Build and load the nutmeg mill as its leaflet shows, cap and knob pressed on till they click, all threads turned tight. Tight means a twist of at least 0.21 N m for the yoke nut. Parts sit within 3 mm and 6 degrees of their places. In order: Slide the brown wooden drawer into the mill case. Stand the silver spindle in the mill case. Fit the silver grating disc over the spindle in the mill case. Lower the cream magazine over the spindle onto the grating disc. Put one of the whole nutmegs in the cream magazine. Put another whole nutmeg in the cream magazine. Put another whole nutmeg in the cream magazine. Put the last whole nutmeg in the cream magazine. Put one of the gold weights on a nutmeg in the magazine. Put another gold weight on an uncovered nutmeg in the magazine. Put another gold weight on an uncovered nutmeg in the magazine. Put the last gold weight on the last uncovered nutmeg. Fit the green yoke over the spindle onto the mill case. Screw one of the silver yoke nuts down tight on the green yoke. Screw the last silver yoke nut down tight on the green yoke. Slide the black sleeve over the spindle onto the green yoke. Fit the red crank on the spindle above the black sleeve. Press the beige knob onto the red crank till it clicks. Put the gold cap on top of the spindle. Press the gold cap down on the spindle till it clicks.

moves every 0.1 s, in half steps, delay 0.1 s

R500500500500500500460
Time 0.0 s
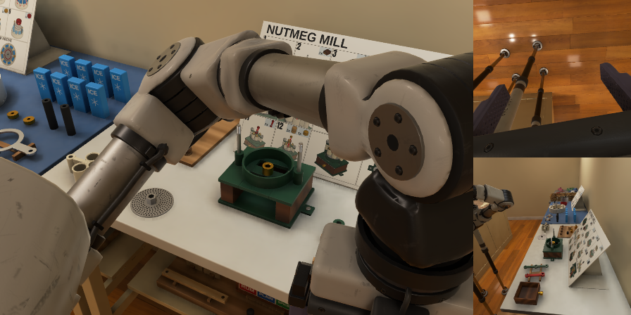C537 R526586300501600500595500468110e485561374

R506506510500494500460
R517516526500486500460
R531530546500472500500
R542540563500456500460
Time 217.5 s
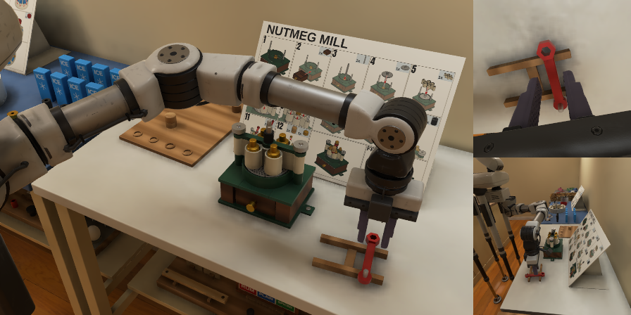C537 R556646390502600500593498464028e474587430

R499536502
R500526500
hold
R500504500
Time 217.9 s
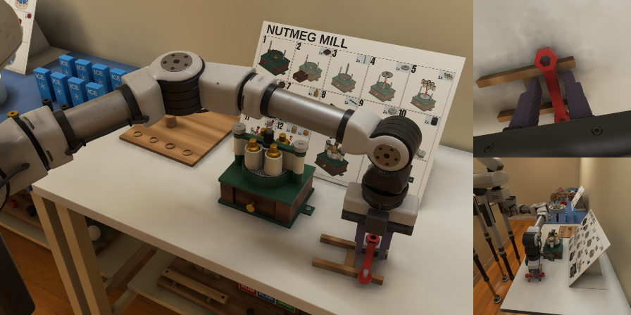C537 R556652391502600500593498464028e474590430

R500500500
hold
R500500500500500500472
hold
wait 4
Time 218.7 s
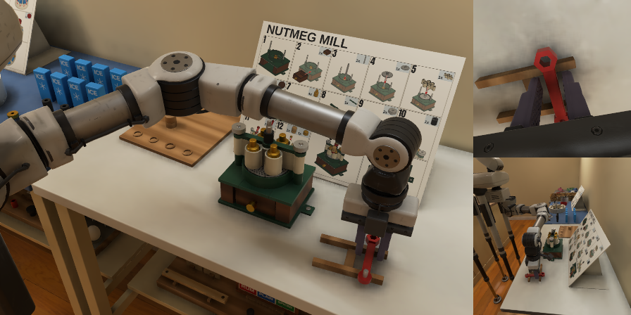C537 R556652391502600500593498464014e474590430

hold
hold
R500496500
R500478500
R496454502
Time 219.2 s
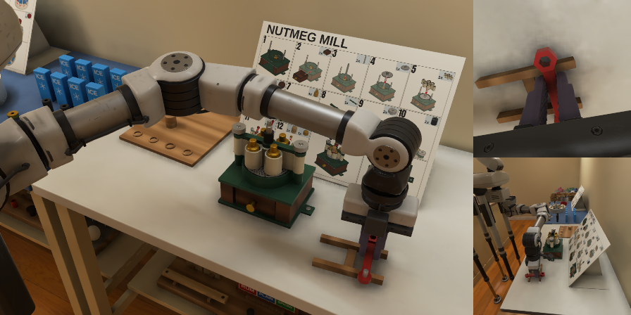C537 R556651391502600500593498464013e474589430

R490428510500498500500
R480412519500496500500
R465408528501492503500
R453412538501488503500
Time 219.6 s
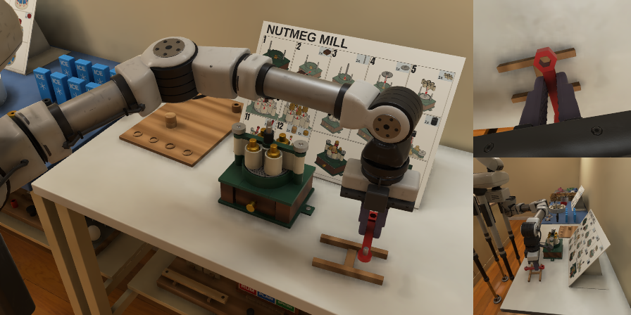C537 R553635393502600500594498466013e469580434

R444422546500486500500
R435432553500482500500
R429440559499478502500
R426446561499476502500
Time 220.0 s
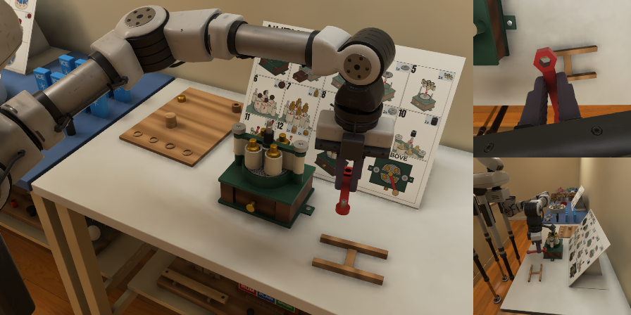C537 R540619404502600501598498478013e456571444

R423452562499474502500
R423454562499476502500e415464539
R426458561500478500500e417468533
R430466557500482500500
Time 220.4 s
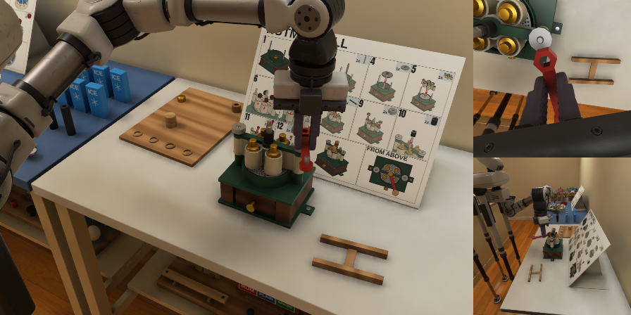C537 R523608417501600500600499496013e438564453

R448494542499488502500
R470518524
R489520512
R498508503
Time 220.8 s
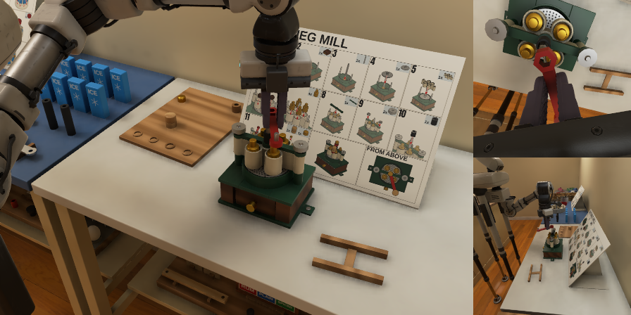C537 R514608425501600500600499503013e429564457

hold
hold
hold
R500504500
R500510500
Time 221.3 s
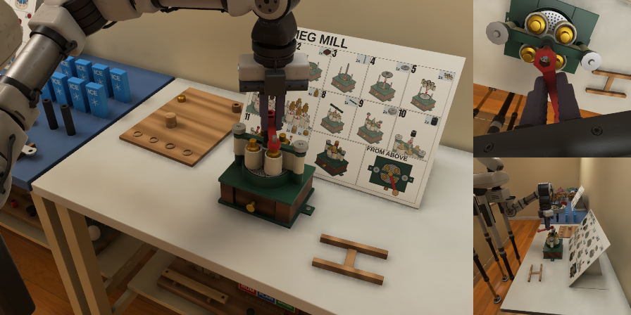C537 R514609425501600500600499503013e429564457

R500512500
R500512500
R500510500
R500510500
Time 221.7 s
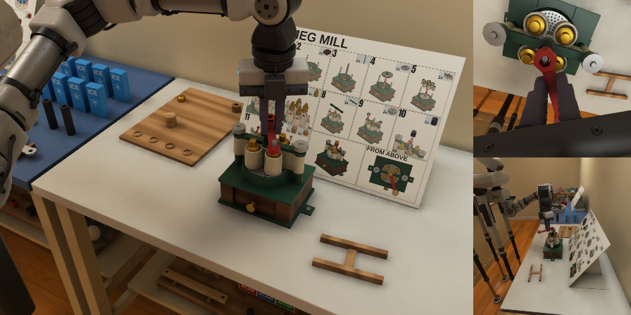C537 R514611425501600500600499503013e429566457

R500510500
R500512500
R500512500
R500512500
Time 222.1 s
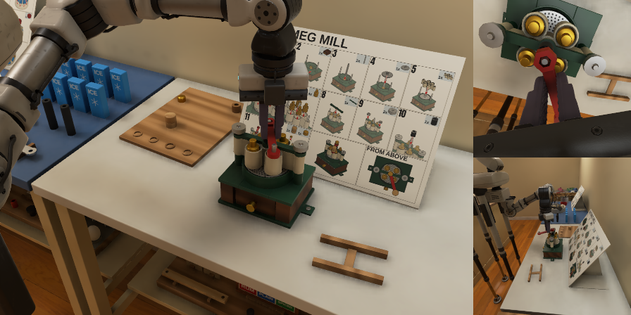C537 R514614425501600500600499503013e429567458

R500512500
hold
hold
R500500500500498500527
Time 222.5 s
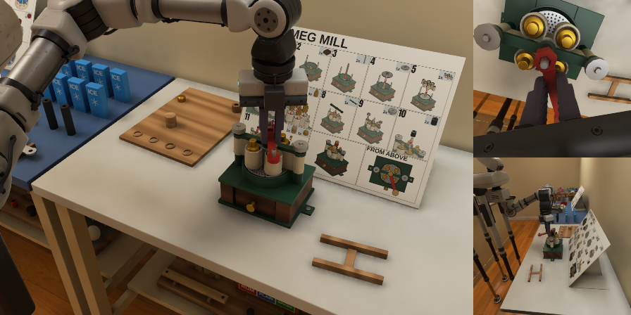C537 R514615425501600500600499503013e429567458

hold
R500500500500500500500
hold
hold
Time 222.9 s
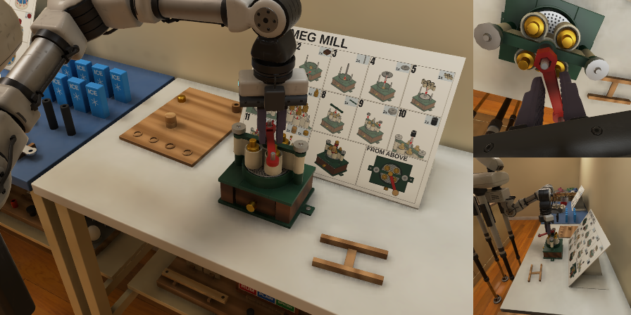C537 R514615425501600501600499504034e429567458

hold
hold
R499486502
R497464505
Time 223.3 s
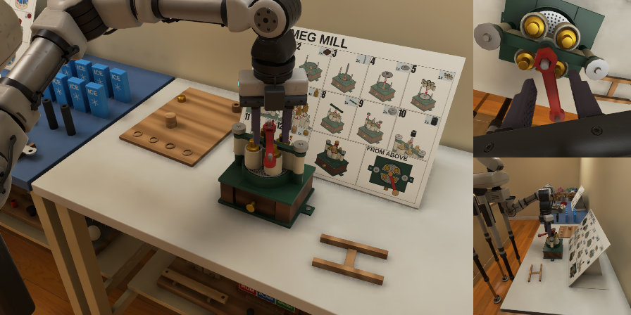C537 R514614425501600500600499504040e429567458

R483452522
R464452546
R448478567
R439512578
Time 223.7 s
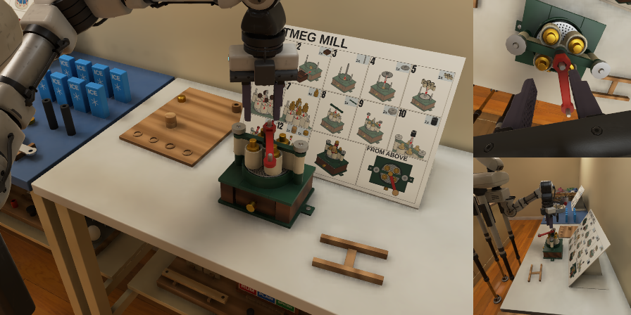C537 R507606434501600501600499504040e420564460

R437536582
R438542580
R436542579
R436542579
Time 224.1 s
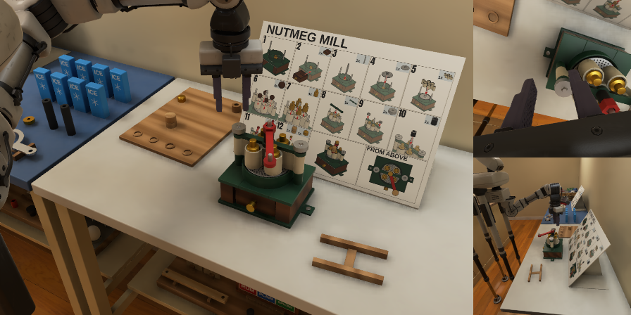C537 R493614452501600500600499504040e403571465

R438544580
R439544578
R439544578
R438542580
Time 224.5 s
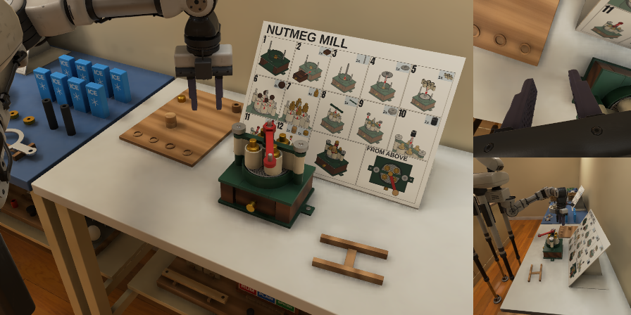C537 R479624469501600500600499504040e389578466

R438544580
R438542580
R439542578
R441542575
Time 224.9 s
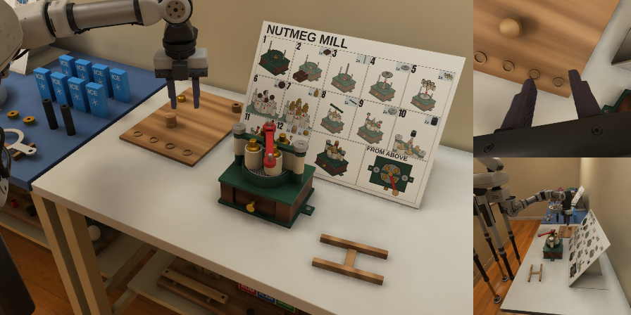C537 R465633487500600500600500504040e377585465

R450536563
R462526550
R477516528
R491506511
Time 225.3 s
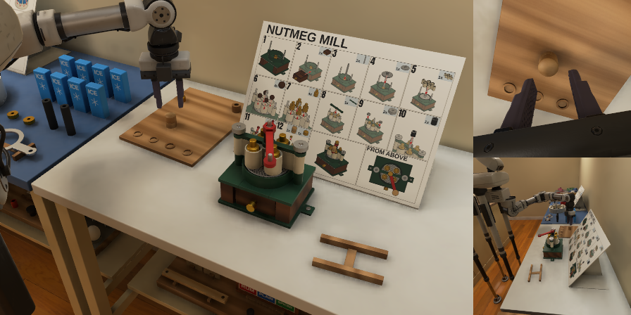C537 R457639498500600500600500504040e372588465

hold
hold
R500512500
R500528500
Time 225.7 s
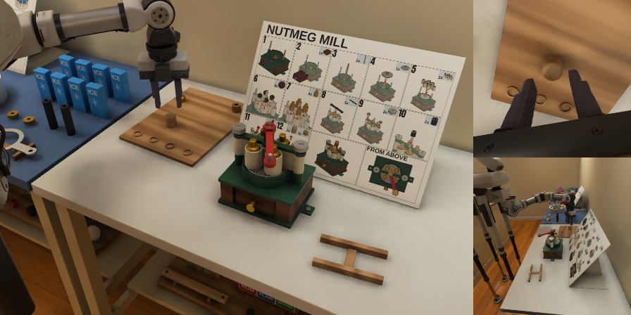C537 R457640498500600501600500504040e372589465

R500542500500502500500
R500546500
R500540500
R500528500
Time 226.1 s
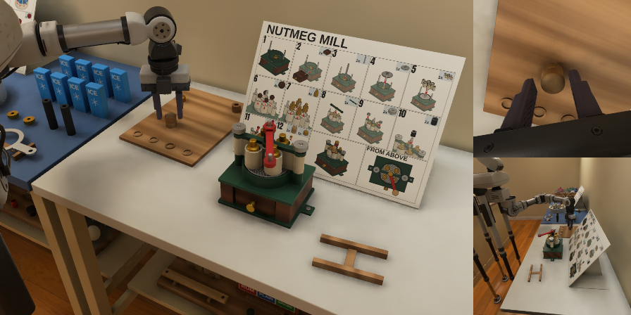C537 R457649498500600501600500503040e372593465

R500514500
R500504500
hold
hold
R500500500500500500460
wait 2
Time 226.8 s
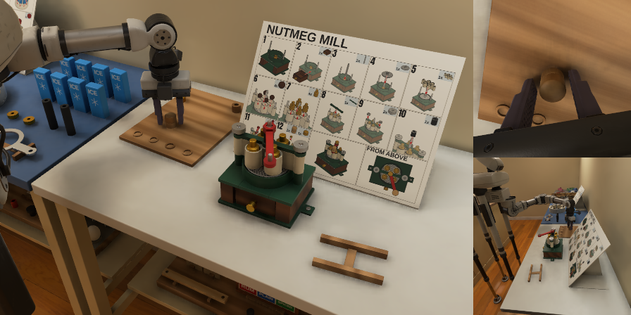C537 R457651498500600501600500503040e372594465

hold
hold
hold
R502490497
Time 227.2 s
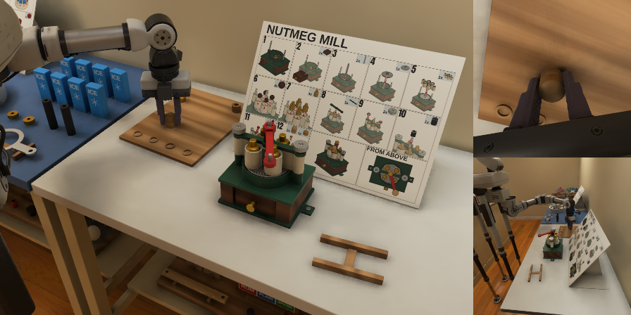C537 R457651498500600501600500503027e372594465

R504472489
R507460467
R514458439502500501500
R522456418
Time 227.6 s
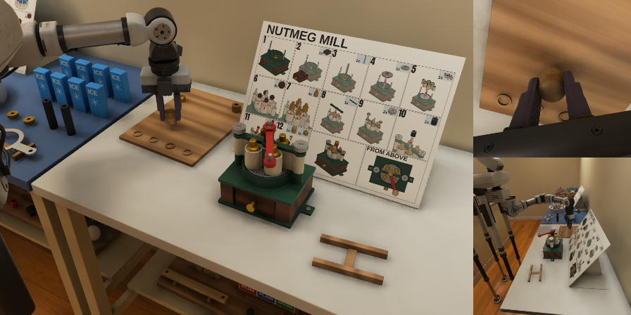C537 R458645493500600501600500503027e371590465

R526456411503500499500
R531456409
R534458409
R537458411502500501500
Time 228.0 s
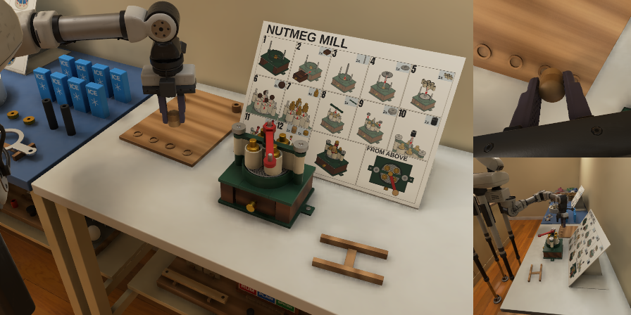C537 R464636474500600503600500503027e374583464

R541456413
R544456415503500499500
R547458418503500499500
R548458419
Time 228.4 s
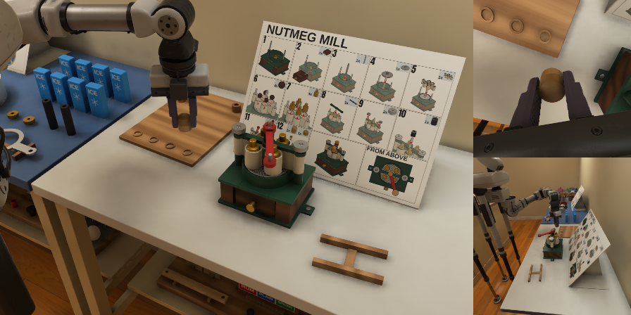C537 R473626455500600506600499503027e385575465

R552458421502500501500
R558456423504500500500
R562458425
R562458427503500499500
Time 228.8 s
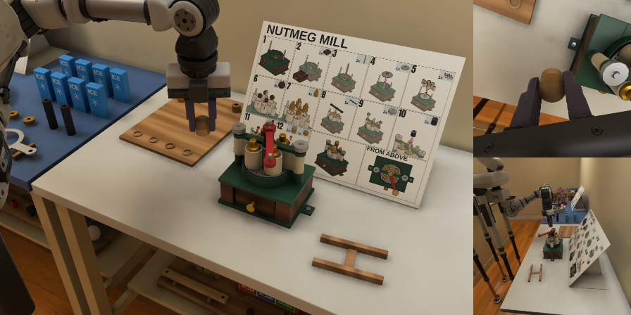C537 R485617437500600508600500503027e403566463

R563458430e593490486
R567458432503500499500e598496482
R572460435e596484470
R571466437503500499500
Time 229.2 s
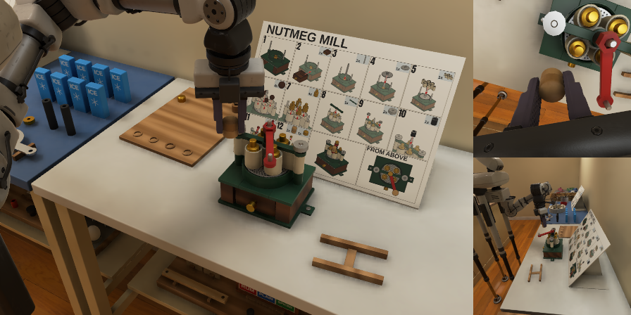C537 R500608422500600510600499503027e423563458

R572482440
R558504455
R533528475
R512532491
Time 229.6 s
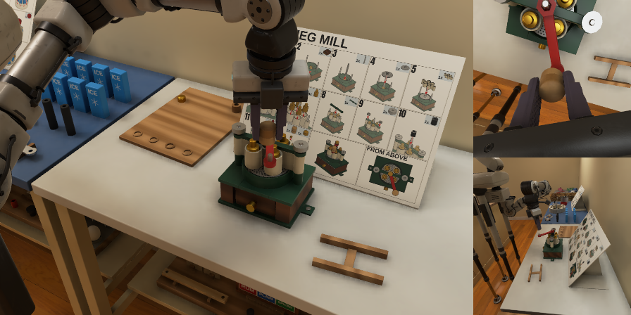C537 R513605410500599511600499503027e437561452

hold
R500504500
R500500500
hold
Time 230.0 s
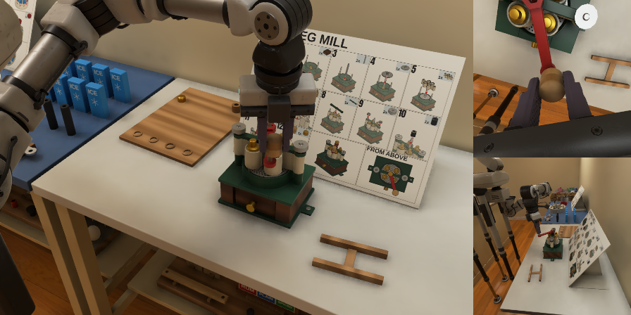C537 R514609410501599511600499503027e437562452

R497500501
R491502499
R491506499
R495508501
R499512502
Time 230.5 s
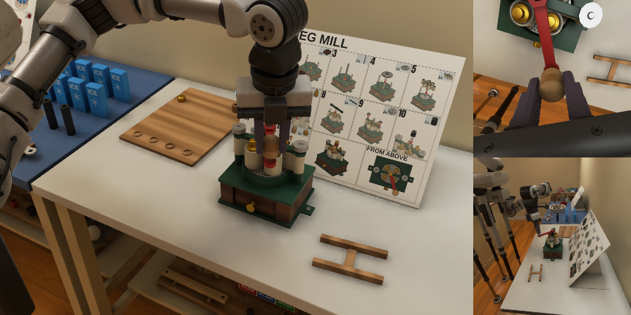C537 R512610410501599511600499503027e436562453

R501514503
R501512503
R499512502
R500510500503502499500
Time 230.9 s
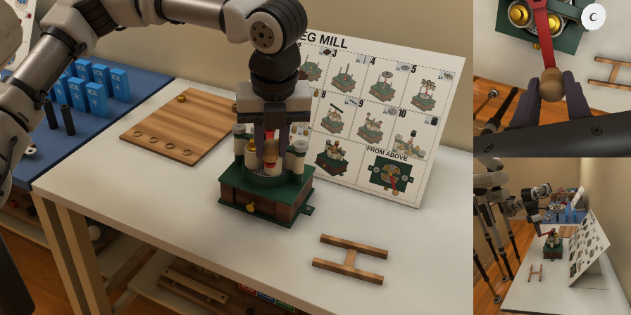C537 R512613410501599511600499503027e436564453

R500508500
R500504500
hold
hold
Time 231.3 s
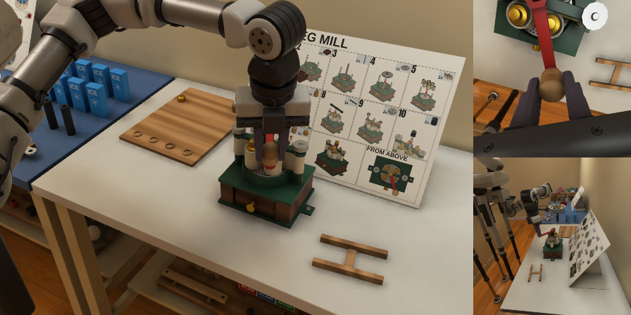C537 R512614410501599512600499502027e436564453

R500502500503500499500
R500506500507500500500
R500508500509500501500e509502496
R500510500509500501500e513510498
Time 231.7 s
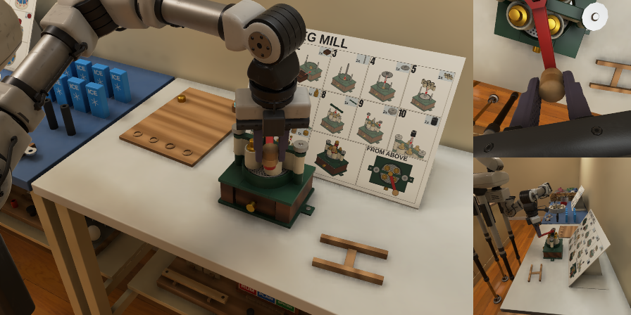C537 R512615410501599516600498502027e437563453

R500512500509500501500e513514501
R500512500509500501500e513514501
R500514500510500499500e511506497
R500516500509500501500
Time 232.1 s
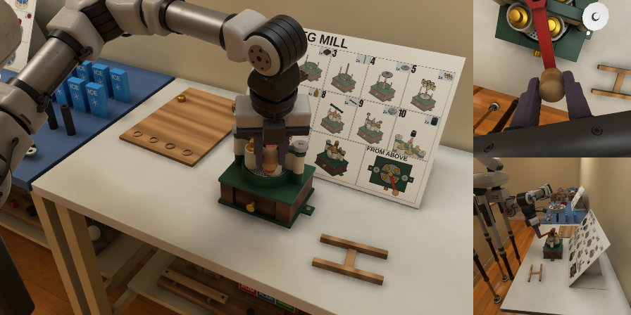C537 R512616410502597523600498502027e440565452

R501518503509502501500
R499520502509502501500
R499518502
hold
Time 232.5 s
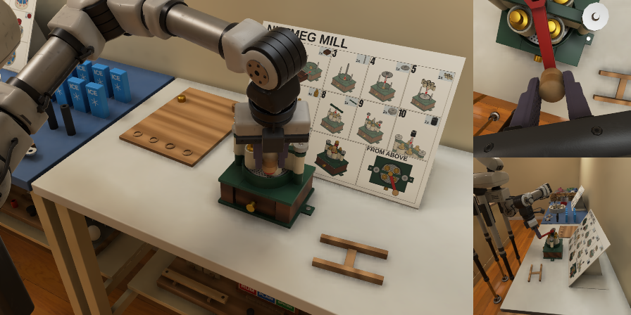C537 R512617410502595530600497501027e441564451

R502516501
hold
hold
R500508500492500502500
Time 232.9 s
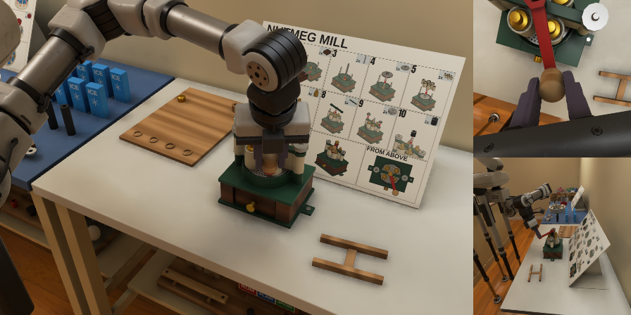C537 R513617410502595530600497502027e442564451

R500500500486500501500
R500494500481498501500
R500490500483498502500
R501488503484500500500
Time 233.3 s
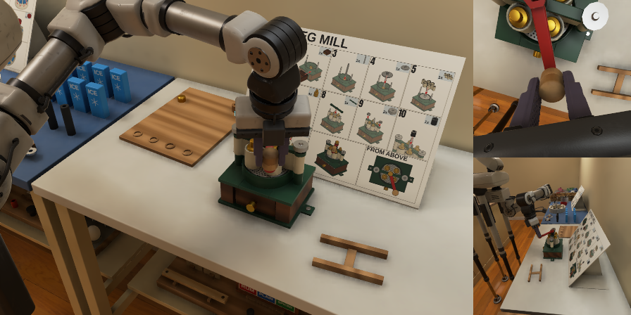C537 R513615410501598520600498502027e439566453

R501488503486500501500
R499492502491498499500
hold
R500500500500500500500
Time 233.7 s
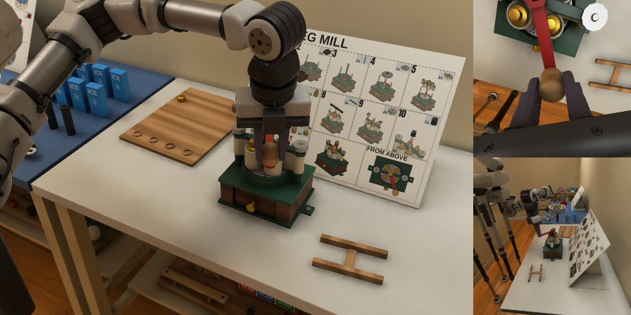C537 R512614411502599512600498503027e438568455

hold
R500500500500500500512
hold
hold
hold
